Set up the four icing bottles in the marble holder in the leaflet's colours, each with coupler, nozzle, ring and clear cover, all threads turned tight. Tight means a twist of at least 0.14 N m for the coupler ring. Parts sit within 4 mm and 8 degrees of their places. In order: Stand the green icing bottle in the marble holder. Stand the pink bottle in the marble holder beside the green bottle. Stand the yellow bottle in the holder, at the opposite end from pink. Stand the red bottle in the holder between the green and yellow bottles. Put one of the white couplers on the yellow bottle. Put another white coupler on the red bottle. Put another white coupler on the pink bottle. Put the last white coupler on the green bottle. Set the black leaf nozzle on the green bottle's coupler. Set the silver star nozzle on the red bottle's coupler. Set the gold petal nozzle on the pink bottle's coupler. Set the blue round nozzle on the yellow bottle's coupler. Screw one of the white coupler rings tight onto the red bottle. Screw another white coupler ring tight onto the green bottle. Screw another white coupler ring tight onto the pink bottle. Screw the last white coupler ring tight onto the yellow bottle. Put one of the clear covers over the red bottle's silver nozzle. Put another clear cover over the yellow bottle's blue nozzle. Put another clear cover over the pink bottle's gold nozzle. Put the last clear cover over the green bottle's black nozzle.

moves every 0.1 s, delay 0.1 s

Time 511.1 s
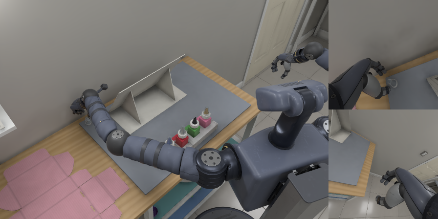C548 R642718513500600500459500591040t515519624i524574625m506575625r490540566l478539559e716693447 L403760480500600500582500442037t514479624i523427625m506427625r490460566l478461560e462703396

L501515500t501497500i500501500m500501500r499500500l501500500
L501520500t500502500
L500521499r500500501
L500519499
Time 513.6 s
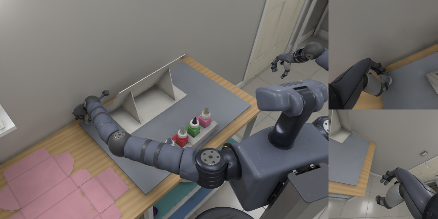C548 R642718513500600500459500591040t515519624i524574625m506575625r490540566l478539559e716692447 L403768480500600500582500442017t515469624i524436625m506438625r490460561l479460555e463706397

L507452496500503500500r500500497l500500498
L508448496499503500500
Re500500499 L509446496499503500500e496478489
L509447496500503500500r499499498l500499499e497479491
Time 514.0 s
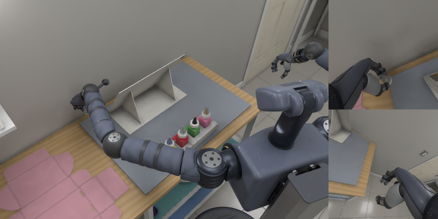C548 R642718513500600500459500591040t515519624i524574625m506575625r490540566l478539559e716692447 L406747479500600500579500439017t515469624i524437625m506439625r491460558l479460553e460699391

L509447496500503499500e499481494
L510447495500504499500e500482495
L514448495500504500500r500498499l500499499e500483495
L520450494499504500500e501484493
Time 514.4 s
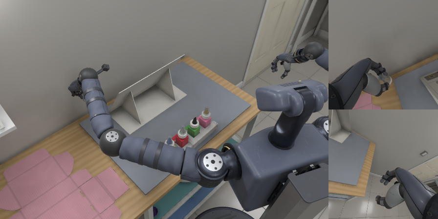C548 R642718513500600500459500591040t515519624i524574625m506575625r490540566l478539559e716692447 L411723477500600501576500435017t515469624i524437625m506439625r490459557l479459552e459690387

L527454494499505500500
L534459493500508500500
L541467492500515500500
L545475491500522499500
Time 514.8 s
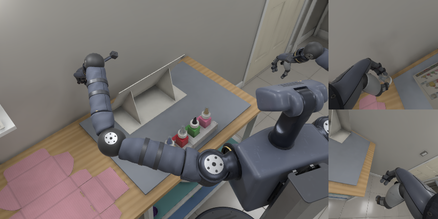C548 R642718513500600500459500591040t515519624i524574625m506575625r490540566l478539559e716692447 L426703473499600500566501425017t515469624i524437625m506439625r490458556l478459551e459684381

L550484491500525499500
L553492491499524499500
L554498492499523499500e498502487
L554502492500522499500e499500487
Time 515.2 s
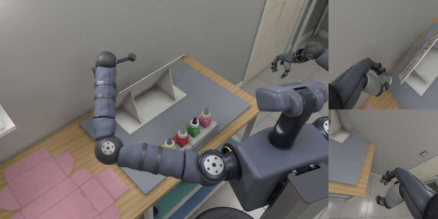C548 R642718513500600500459500591040t515519624i524574625m506575625r490540566l478539559e716692447 L449698470499600500535500406017t515469624i524437625m506439625r490458556l478459551e458685375

L554503491500521499500
L554504491500521499500
L554506491500520499500
L554507491500520499500
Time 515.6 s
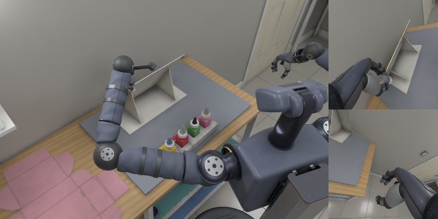C548 R642718513500600500459500591040t515519624i524574625m506575625r490540566l478539559e716693447 L469699466499600500508500400017t515469624i524437625m506439625r490458556l478459551e458685371

L554508490499519499500
L554508490499518499500
L554510490500518499500
L554511490500518499500e500498506
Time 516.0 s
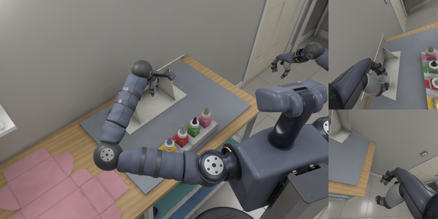C548 R642718513500600500459500591040t515519624i524574625m506575625r490540566l478539559e716693447 L496703462499600500477500403017t515469624i524437625m506439625r490458556l478459551e458687372

L553512490500517499500e501496509
L552515490500517499500
L550520491499518499500
L548523494499519499500
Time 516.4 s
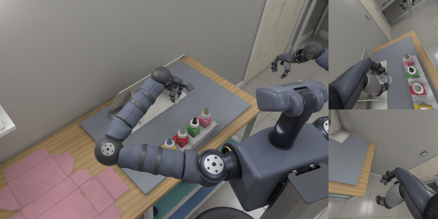C548 R642718513500600500459500591040t515519624i524574625m506575625r490540566l478539559e716692447 L516708458499600500455500411017t515469624i524437625m506439625r490458556l478459551e458686376

L543529497500519499500
L537534499500518499500
L528536502500515499500e503509518
L519535505500513499500
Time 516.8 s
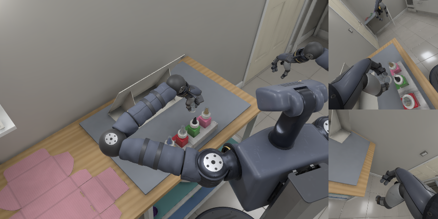C548 R642718513500600500459500591040t515519624i524574625m506575625r490540566l478539559e716692447 L534722457499600500432499427017t515469624i524437625m506439625r490458556l478459551e459688386

L511528505501509500500
L505518503501505500500
L501508501
hold
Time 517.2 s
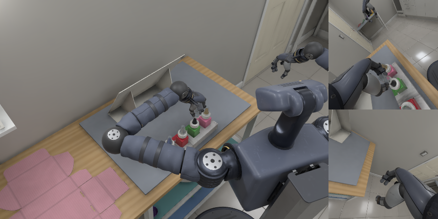C548 R642718513500600500459500591040t515519624i524574625m506575625r490540566l478539559e716692447 L538732459500600500424500435017t515469624i524437625m506439625r490458556l478459551e460692391

L500500500
hold
L500501500
L499505500500500499500
L498510499501501498500
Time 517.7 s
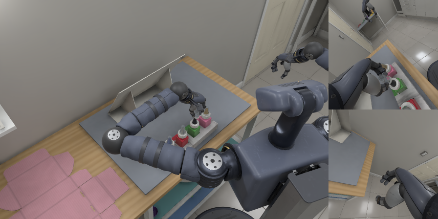C548 R642718513500600500459500591040t515519624i524574625m506575625r490540566l478539559e716692447 L538734459500600500424500435017t515469624i524437625m506439625r490458556l478459551e460693391

L498513499
L499516500
L500516500
L500515500
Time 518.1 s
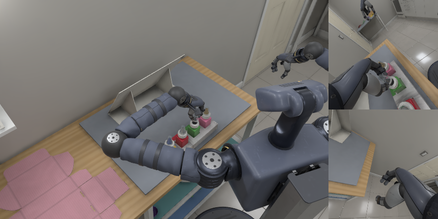C548 R642718513500600500459500591040t515519624i524574625m506575625r490540566l478539559e716692447 L538739459502600501423502436017t515469624i524437625m506439625r490458556l478459551e460696389

L500512500
L500509500
hold
L500501499
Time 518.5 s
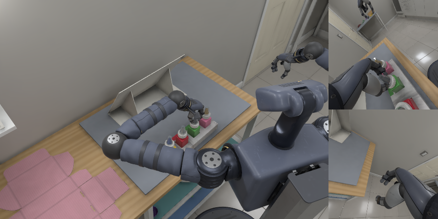C548 R642718513500600500459500591040t515519624i524574625m506575625r490540566l478539559e716692447 L538744459502600501423502436017t515469624i524437625m506439625r490458556l478459551e460698389

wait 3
Lt501492498i499505499m500505498
L500501500t500499500i500501500m500501500
Lt500501500i500499500m500499500
L500500500t500502500i500497500m500497500
L499496500t500503500i500496500m500496500
L500489500t500507500i500493500m500491500r500501502l500501501
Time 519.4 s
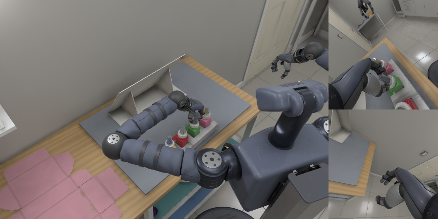C548 R642718513500600500459500591040t515519624i524574625m506575625r490540566l478539559e716692447 L538744459501600501423502436022t515472624i524434625m506436625r490458556l478459551e460698389

L500477500500499500500t500515500i500486500m500484500r500500504l500501503e500489500
L499468500500497500500t500516500i500485500m500483500r500501503e500483499
L491466500500490500500r500501506l501501505
L482467500500482500500
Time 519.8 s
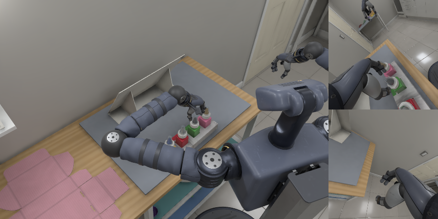C548 R642718513500600500459500591040t515519624i524574625m506575625r490540566l478539559e716692447 L537733459501600501426502433054t515488624i524419626m506418626r490459560l478460554e459692388

L473470499500480500500r500501505l500500503
L467473499499483500500r500500502l500500502
L463475500499486500500r500500502
L463477500499487500500r500500501
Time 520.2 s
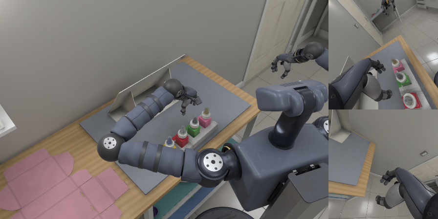C548 R642718513500600500459500591040t515519624i524574625m506575625r490540566l478539559e716692447 L526722459501600502445502417060t515491624i524416625m506416625r490460565l478460558e458689381

L465480500500487500500l500500501
L469483500500488501500
L478488500499491501500
L487492500499494500500
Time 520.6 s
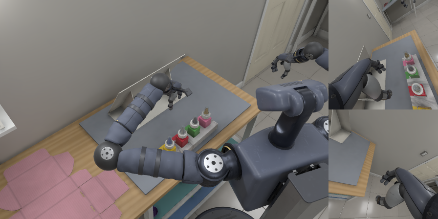C548 R642718513500600500459500591040t515519624i524574625m506575625r490540566l478539559e716692447 L510712458501600501464501407060t515491624i524416625m506416625r490460566l478460559e457688372

L494496500500497500500
hold
hold
hold
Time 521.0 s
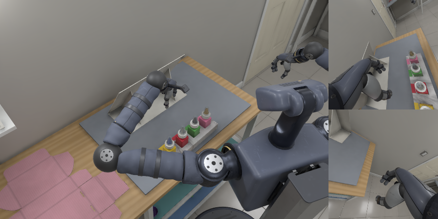C548 R642718513500600500459500591040t515519624i524574625m506575625r490540566l478539559e716692447 L508710458501600501468501405060t515491624i524416625m506416625r490460566l478460559e457688371

hold
hold
hold
hold
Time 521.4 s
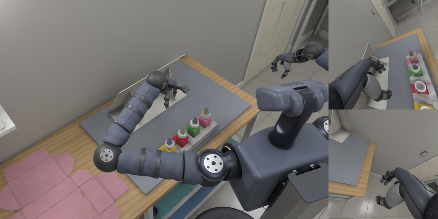C548 R642718513500600500459500591040t515519624i524574625m506575625r490540566l478539559e716692447 L508710458501600501468501405060t515491624i524416625m506416625r490460566l478460559e457688372

hold
hold
hold
hold
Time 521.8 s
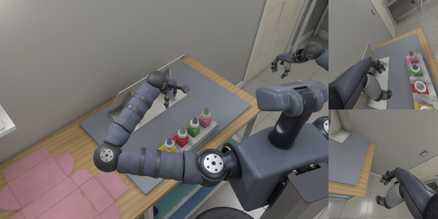C548 R642718513500600500459500591040t515519624i524574625m506575625r490540566l478539559e716692447 L508710458501600501467501405060t515491624i524416625m506416625r490460566l478460559e457688372

done
